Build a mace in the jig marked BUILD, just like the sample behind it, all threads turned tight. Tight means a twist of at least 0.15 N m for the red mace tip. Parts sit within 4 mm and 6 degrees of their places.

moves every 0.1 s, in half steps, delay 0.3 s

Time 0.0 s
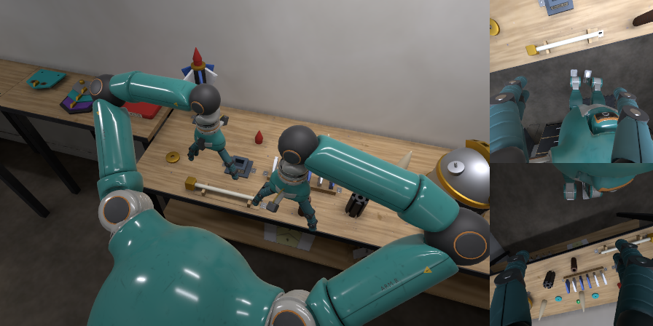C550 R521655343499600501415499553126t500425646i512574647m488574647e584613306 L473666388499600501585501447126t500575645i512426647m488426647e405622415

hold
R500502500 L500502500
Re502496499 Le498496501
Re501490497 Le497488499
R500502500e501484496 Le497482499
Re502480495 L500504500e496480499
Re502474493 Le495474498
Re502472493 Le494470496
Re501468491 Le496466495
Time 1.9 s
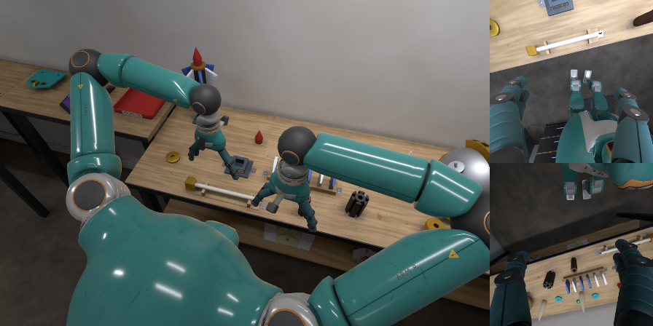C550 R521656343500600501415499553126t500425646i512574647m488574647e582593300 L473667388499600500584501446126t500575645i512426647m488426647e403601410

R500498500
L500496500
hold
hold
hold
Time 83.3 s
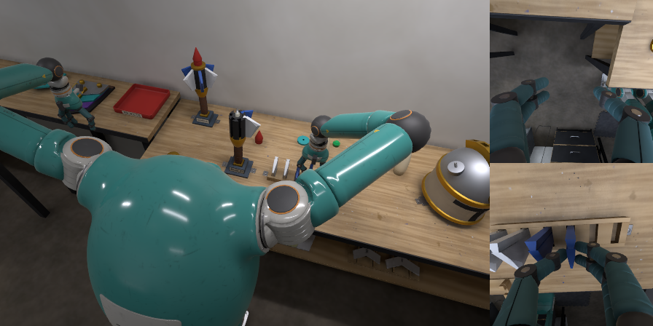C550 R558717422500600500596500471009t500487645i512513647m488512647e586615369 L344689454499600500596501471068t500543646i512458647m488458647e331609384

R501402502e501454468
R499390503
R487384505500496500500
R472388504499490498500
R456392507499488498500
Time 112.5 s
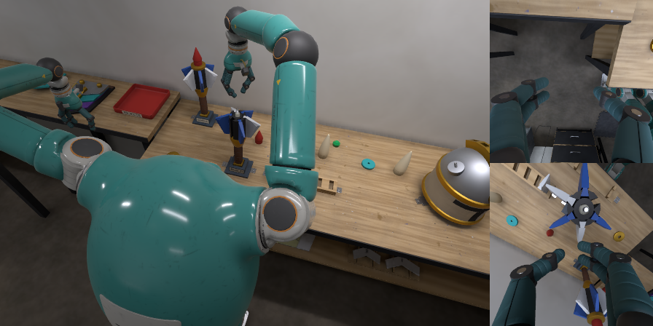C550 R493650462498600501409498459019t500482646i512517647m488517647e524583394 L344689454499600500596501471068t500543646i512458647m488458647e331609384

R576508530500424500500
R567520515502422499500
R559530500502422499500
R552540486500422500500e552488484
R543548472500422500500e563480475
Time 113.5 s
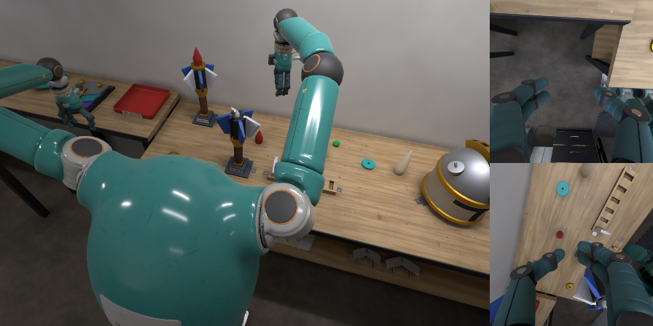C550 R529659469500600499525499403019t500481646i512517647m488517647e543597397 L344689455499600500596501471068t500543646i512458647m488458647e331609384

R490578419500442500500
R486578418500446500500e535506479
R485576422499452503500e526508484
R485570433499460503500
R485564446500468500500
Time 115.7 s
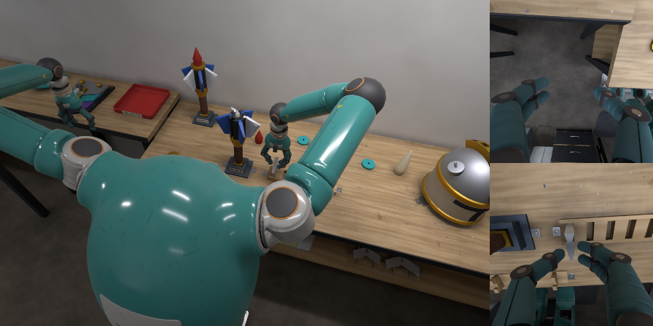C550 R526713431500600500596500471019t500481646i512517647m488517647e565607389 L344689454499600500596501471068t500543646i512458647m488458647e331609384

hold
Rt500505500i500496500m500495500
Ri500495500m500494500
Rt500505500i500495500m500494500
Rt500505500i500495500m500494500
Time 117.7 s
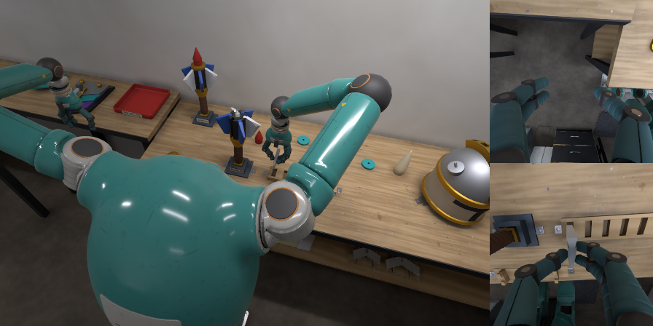C550 R526703431499600500596501471008t500487645i512513647m488512647e566603386 L344689454499600500596501471068t500543646i512458647m488458647e331609384

R487426462497506499500e506454462
R479420446500506500500e507450453
R473422435500508500500e507450449
R468418433500510500500e503450448
R464416434498510501500t500501500i500498499
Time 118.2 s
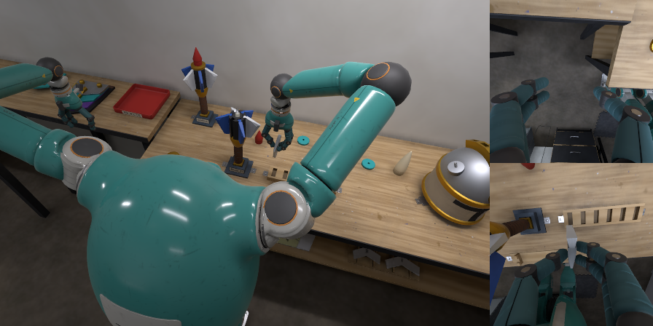C550 R524681425500600500595500468008t500487645i512513647m488512647e568591377 L344689455499600500596501471068t500543646i512458647m488458647e331609384

R463418437497510499500
R458420441497512499500
R452416447500514500500
R446414460500514500500e470456470
R439416473498516501500e462462488
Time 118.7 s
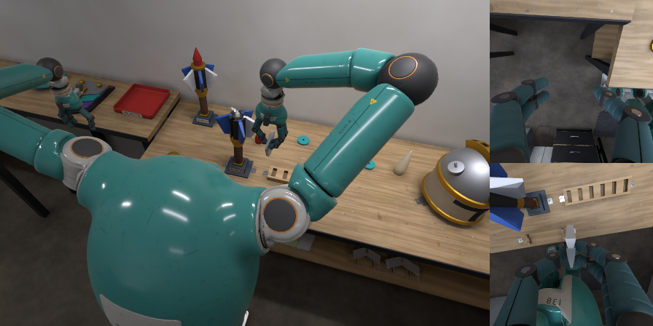C550 R514659407500600500592500460008t500486646i512512647m488512647e568578363 L344689454499600500596501471068t500543646i512458647m488458647e331609384

R437424495497518499500e460474512
R442438521500518500500
R443454548500518500500
R444468571500516500500
R450486588500516500500
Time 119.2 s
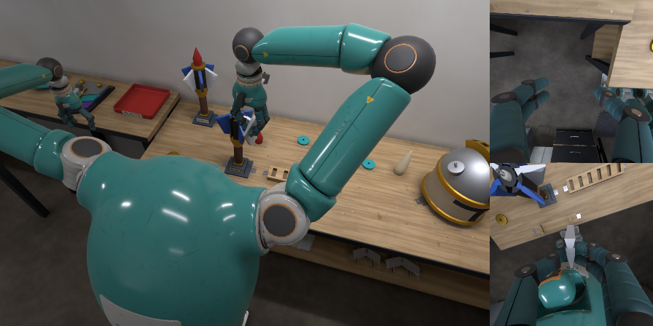C550 R498636399500600500585500447008t500486646i512512646m488512647e560567358 L344689454499600500596501471068t500543646i512458647m488458647e331609384

R459502599500516500500e432510560
R467520599500512500500e438520560
R474532590501510502500e447528559
R484540569503508501500e463528547
R491544546502506499500
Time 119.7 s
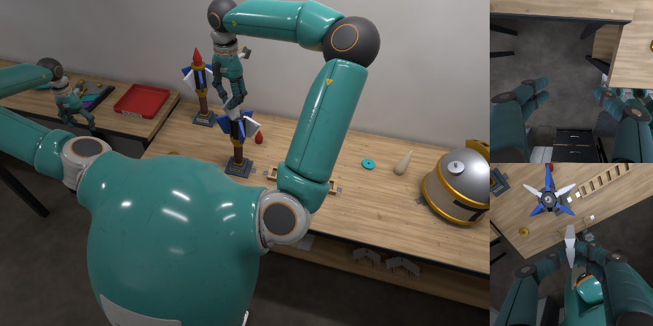C550 R485631421500600499575499434008t500486646i512512646m488512647e542566372 L344689454499600500596501471068t500543646i512458647m488458647e331609384

R497544520
R500536506
R502522499
R499510498503500501500
hold
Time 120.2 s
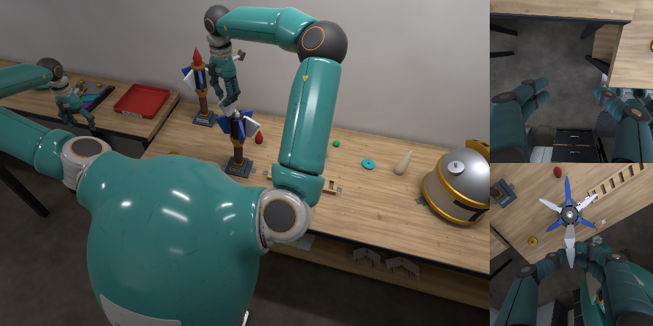C550 R481642435500600499571499430008t500486646i512512646m488512647e533573384 L344689455499600500596501471068t500543646i512458647m488458647e331609384

hold
hold
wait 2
R499508498496494501500
R499516498495490504500
R499520498
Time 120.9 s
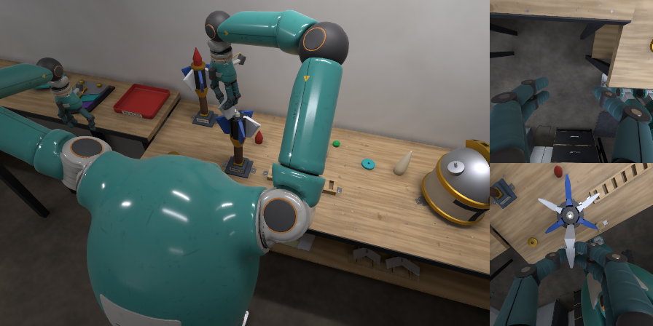C550 R481644435500600500571500430008t500486646i512512646m488512647e534574384 L344689454499600500596501471068t500543646i512458647m488458647e331609384

R500518500
R500516500
R500514500
R500508500
R500504500
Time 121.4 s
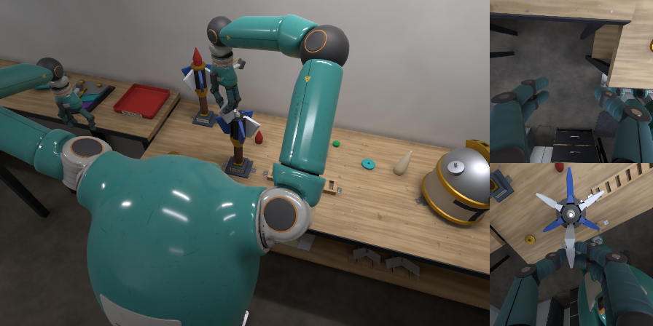C550 R481648435498600498575500433008t500486646i512512646m488512647e535576386 L344689454499600500596501471068t500543646i512458647m488458647e331609384

hold
hold
R500516500
R500532500
R500550500t500503499i500499500
R500558500500502500500
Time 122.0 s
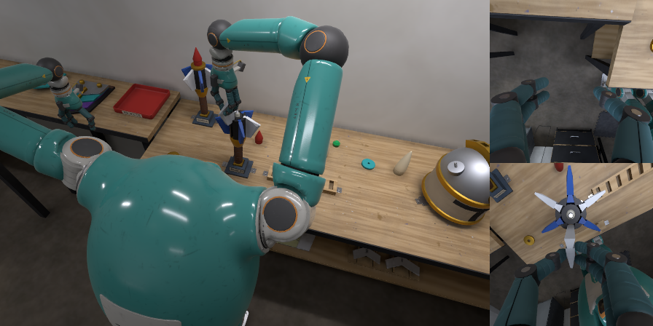C550 R481650435498600498574500433009t500486646i512512646m488512647e535577386 L344689454499600500596501471068t500543646i512458647m488458647e331609384

R500560500e494514513
R500552500500502500500e493512511
R500542500
R500528500t500502499
R502518499t500501500i500499500m500499500
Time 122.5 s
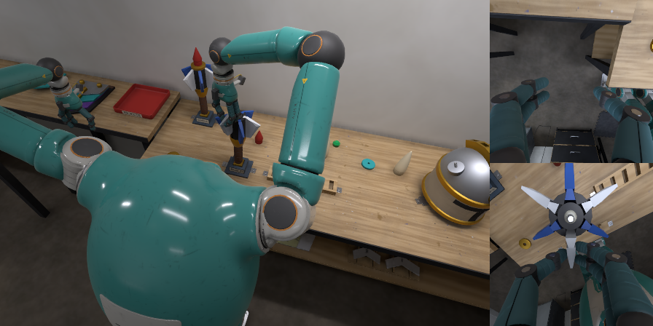C550 R481663435498600498574500432008t500487646i512513647m488512647e535581390 L344689454499600500596501471068t500543646i512458647m488458647e331609384

Rt500499500i500501500m500501500
Rt500497500i500502500m500502500
Rt500496500i500504500m500504500
Rt500496500i500505500m500505500
Ri500503500
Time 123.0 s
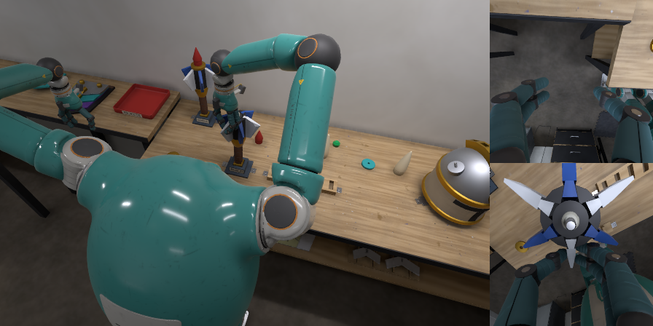C550 R481670435499600498573500432009t500486646i512513647m488512647e534584392 L344689454499600500596501471068t500543646i512458647m488458647e331609384

hold
hold
hold
R498486501
R498472501
R500462500
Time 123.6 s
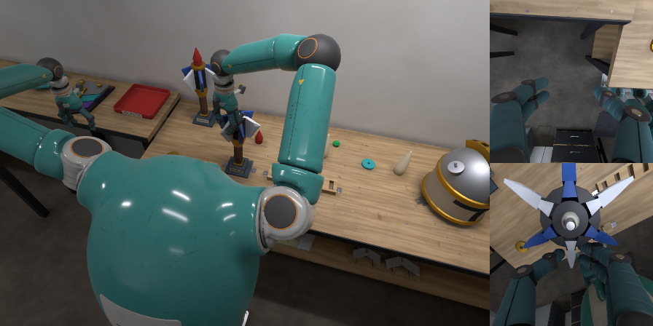C550 R481670435499600498573500432019t500482646i512517647m488517647e534584392 L344689454499600500596501471068t500543646i512458647m488458647e331609384

R500460500
R500462500
R500472500
R500484500
hold
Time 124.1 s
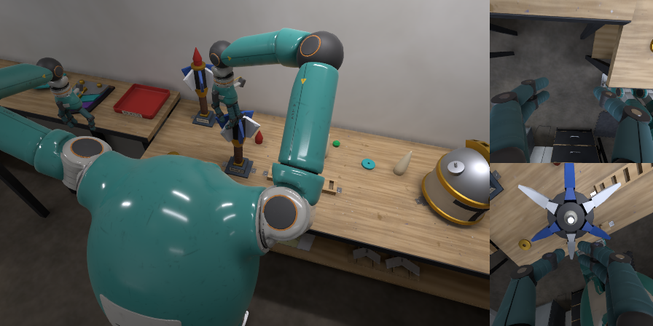C550 R481662435498600498573500432019t500482646i512517647m488518647e535581390 L344689454499600500596501471068t500543646i512458647m488458647e331609384

hold
hold
B502502500
B509508499
B518515499
B527522499
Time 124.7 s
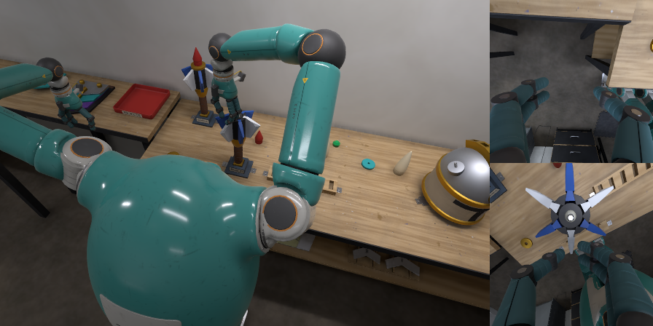C550 R481658435498600498573500432019t500482646i512517647m488518647e535580389 L344689454499600500596501471068t500543646i512458647m488458647e331609384

B534528498
B537531498
B536531498
B534528498
B528523498
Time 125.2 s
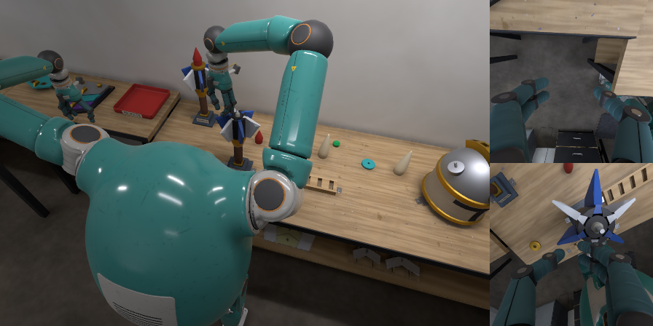C550 R476659448498600498573500432019t500482646i512517647m488518647e530580402 L339689468499600500596501471068t500543646i512458647m488458647e325609398

B520517499
B510509500
hold
hold
hold
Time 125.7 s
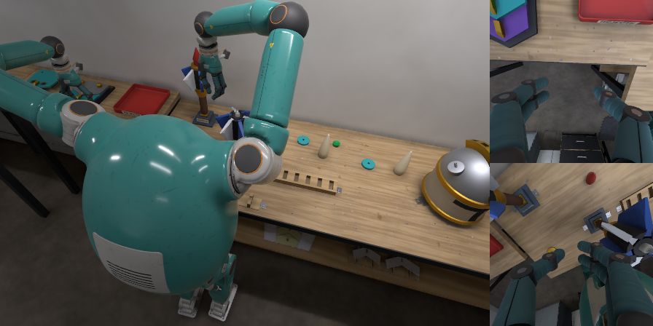C550 R468659469499600498573499431019t500482646i512517647m488518647e521580421 L331690490499600500595501470068t500543646i512458647m488458647e317609419

hold
R499502504
hold
hold
hold
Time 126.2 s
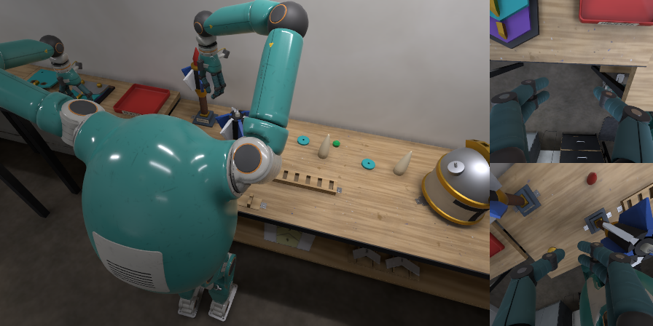C550 R468658468498600498573500431019t500482646i512517647m488518647e521580422 L331689490499600500595501470068t500543646i512458647m488458647e317609420

hold
hold
R488512496500496500500t500492500i500508500m500507500
R472526493500490500500t500484500i500516500m500516500
R452534489500478500500t500477500i500523500m500523500
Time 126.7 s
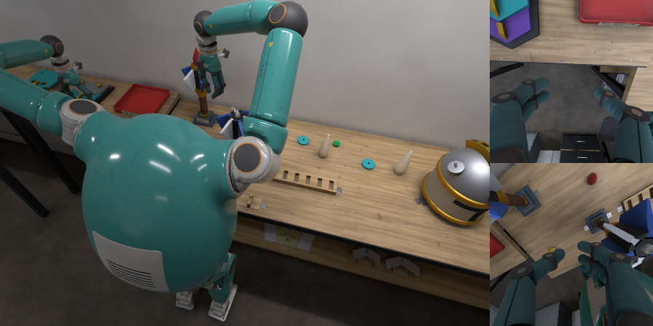C550 R468659469498600498573500431019t500482646i512517647m488518647e521580422 L331689490499600500595501470068t500543646i512458647m488458647e317609420

R433536485500466500500
R421542481500452500500
R414550479501442502500
R414560479503438501500
R421568479503440501500e435544525
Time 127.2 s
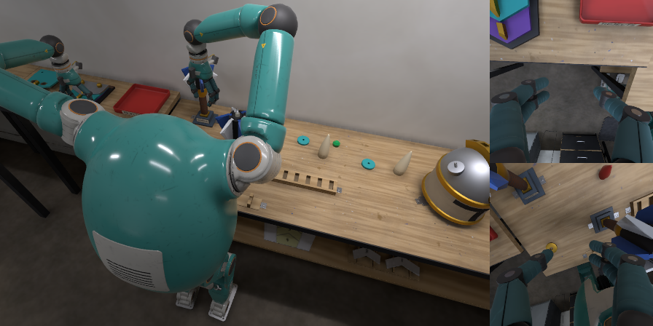C550 R458665467499600498583499444060t500461646i512538647m488538647e514583426 L331689490499600500595501470068t500543646i512458647m488458647e317609420

R430576482501444502500e438550524
R437584484501446502500
R446592485501452502500
R452592489501458504500
R460596489501462502500
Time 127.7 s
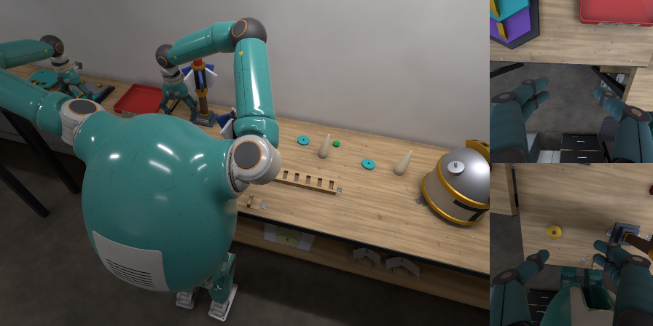C550 R436682462500600499600499496067t500457646i512541647m488541647e497595434 L331689490499600500595501470068t500543646i512458647m488458647e317609420

R464598489503466501500
R474588492503472501500
R483576495501480502500
R490556497501488502500
R496538499500492500500
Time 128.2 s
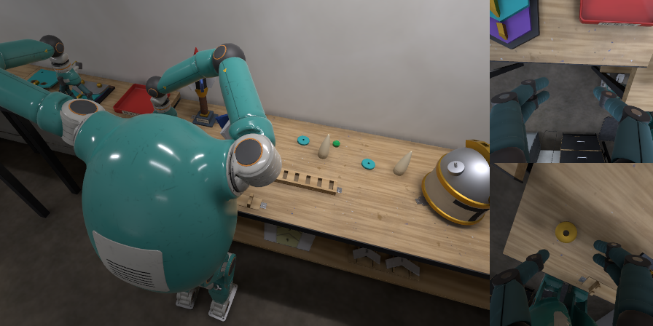C550 R423709459500600499593500536067t500457646i512541647m488541647e484615438 L331689490499600500595501470068t500543646i512458647m488458647e317609420

R498520501
R500510500
hold
hold
hold
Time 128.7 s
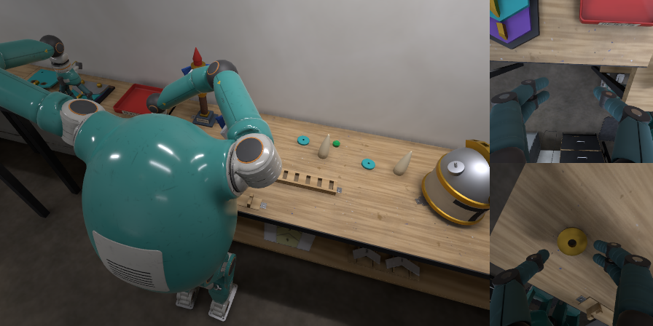C550 R420723458500600499588500547067t500457646i512541647m488541647e480626439 L331689490499600500595501470068t500543646i512458647m488458647e317609420

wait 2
R501518502
R501536504503500501500
R501542502
R501534502
R500522500
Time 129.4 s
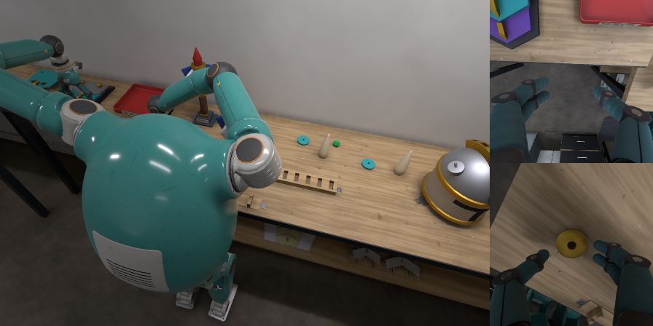C550 R421726458500600500588500547067t500457646i512541647m488541647e480627439 L331689490499600500595501470068t500543646i512458647m488458647e317609420

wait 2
Rt500504500i500496500m500496500
Rt500505500i500495500m500495500
Rt500505500
Rt500505500i500495500m500495500
Rt500505500i500495500m500495500
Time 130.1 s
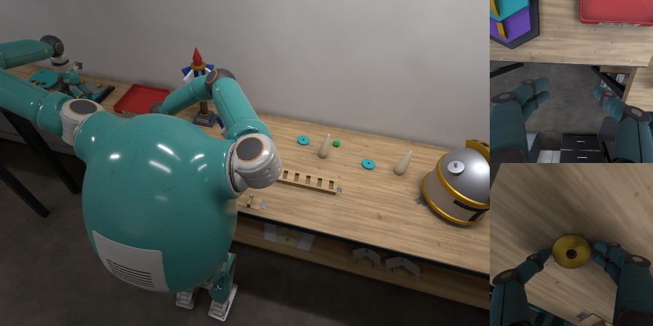C550 R421732459500600501588500547066t500458646i512541647m488541647e479632438 L331689490499600500595501470068t500543646i512458647m488458647e317609420

Rt500505500i500495500m500495500
Rt500501500i500494500m500499500
Rt500502499i500499499m500499499
hold
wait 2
R500480500e499482498
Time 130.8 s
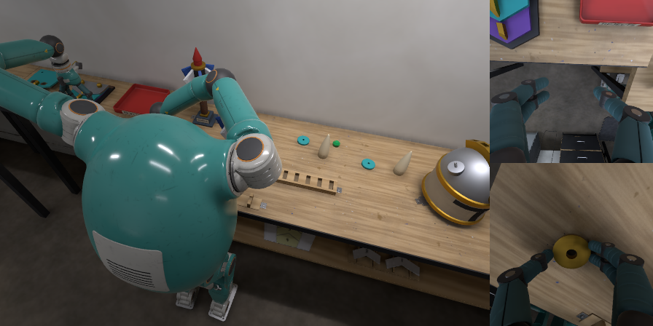C550 R421732459500600501588500547053t500464646i512533647m488534647e479632438 L331689490499600500595501470068t500543646i512458647m488458647e317609420

R500458500e504464501
R504436501500502500500e511450502
R508424497498508501500e520442502
R515402499500512500500
R521394495499516498500
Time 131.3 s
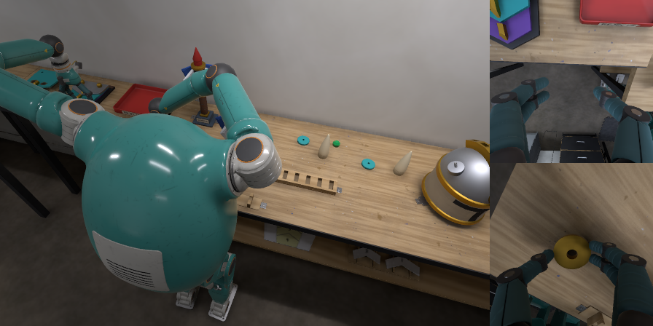C550 R421726459500600501588500547052t500465645i512534646m488535646e479628438 L331689490499600500595501470068t500543646i512458647m488458647e317609420

R527390493499518498500t500501500
R533388492497520499500
R537390491498522501500
R539390490500522500500
R543394489499524498500e546424469
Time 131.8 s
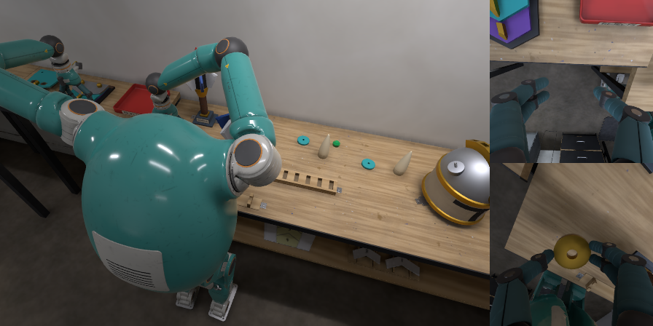C550 R426698457500600501594500534052t500465645i512534646m488535646e488608437 L331689490499600500595501470068t500543646i512458647m488458647e317609420

R545394488499526498500
R548396487499528498500
R552398486497528499500
R558402484497530499500
R562402484499534498500e555444447
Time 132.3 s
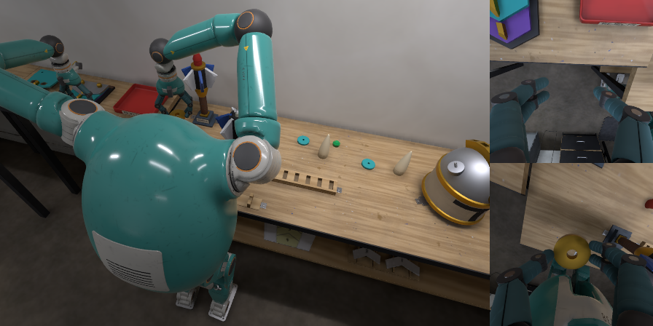C550 R438668454500600501599500511052t500465645i512534646m488534646e502587430 L331689490499600500595501470068t500543646i512458647m488458647e317609420

R568408482499536498500e556448442
R573412478499540498500
R581424476499544498500
R587442476499548498500
R582466475499546498500
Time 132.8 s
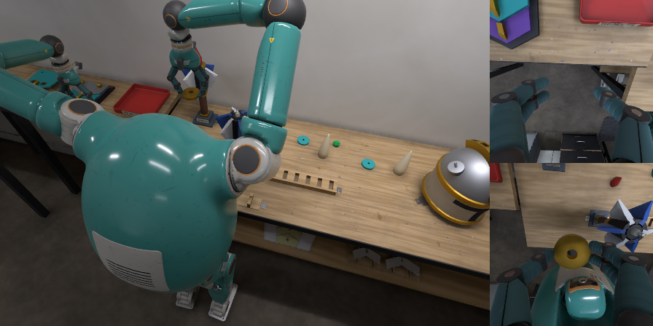C550 R455641448500600500598500480052t500465645i512534646m488534646e518572416 L331689490499600500595501470068t500543646i512458647m488458647e317609420

R576494475499544498500e552492450
R565528479499540498500e545500461
R552552484500534500500e538508476
R535566490500524500500e525512493
R521572493500514500500e512514509
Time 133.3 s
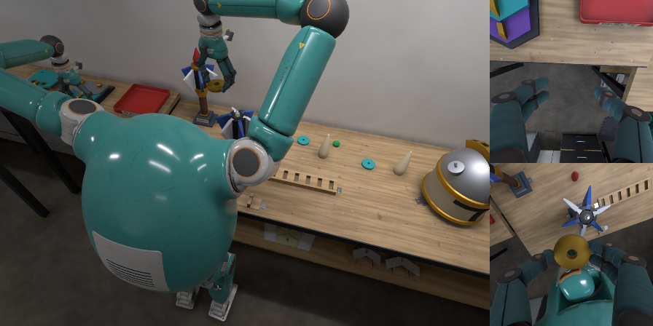C550 R477632441500600500580500440052t500465645i512534646m488534646e536566400 L331689490499600500595501470068t500543646i512458647m488458647e317609420

R509562497499508498500
R502542499
R498526501500500500500
R500510500
hold
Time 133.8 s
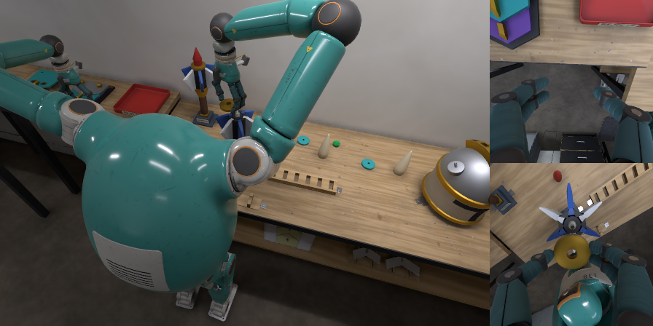C550 R484649439500600500569500427052t500465645i512534646m488534646e542569398 L331689490499600500595501470068t500543646i512458647m488458647e317609420

R500500500
hold
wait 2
R512504511
R526508520502500499500
R530512524
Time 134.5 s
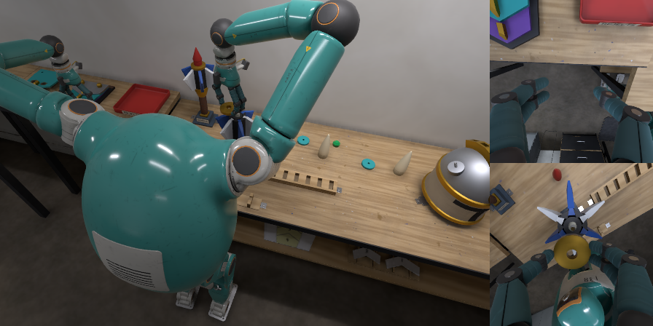C550 R484651439500600500569500428052t500465645i512534646m488534646e542570400 L331689490499600500595501470068t500543646i512458647m488458647e317609420

R526514520
R517522513
R506532506
R500536500
R499530498m500499500e494502508
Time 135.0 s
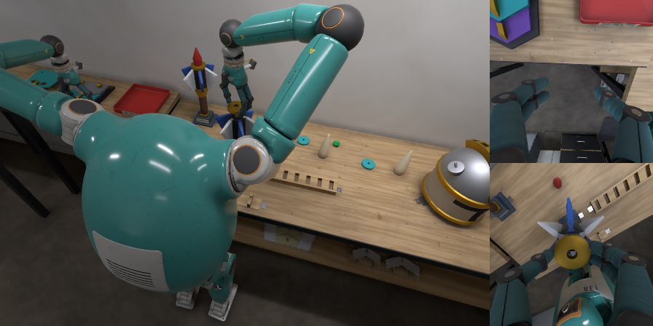C550 R490654444500600501569500428052t500465645i512534646m488534646e545573400 L331689490499600500595501470068t500543646i512458647m488458647e317609420

R499518498t500501500
Rt500499500i500501500m500501500
Rt500497500i500503500m500503500
Rt500496500i500504500m500504500
Rt500495500i500505500m500504500
